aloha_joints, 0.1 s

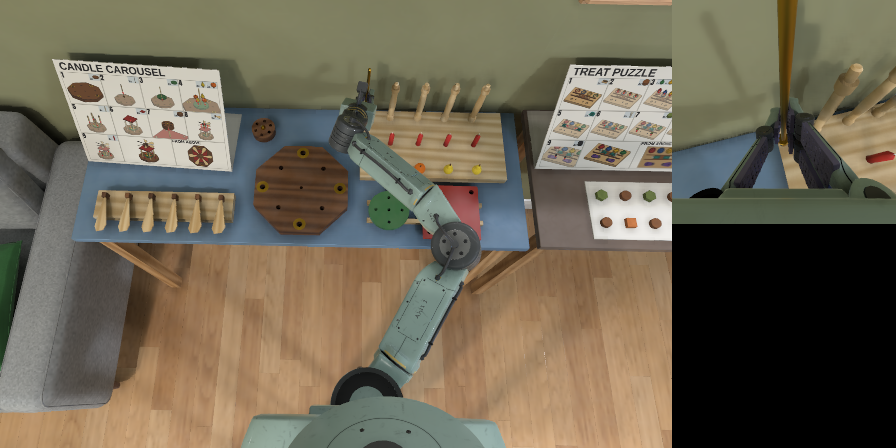R joints 37 106 -101 83 53 -60 -102, 1000 -8 144, 79 -22 -57, -26 -96 0, 7. Torso joints 572. Base. Camera 251 55 1236, 33 1 -94, 2 -100 0
[0.639, 1.857, -1.756, 1.457, 0.932, -1.054, -1.772, 0.06, 0.572, 0.000, 0.000, 0.000]

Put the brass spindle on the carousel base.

[0.653, 1.899, -1.732, 1.616, 0.921, -1.153, -1.662, 0.00, 0.573, 0.000, 0.000, 0.000]
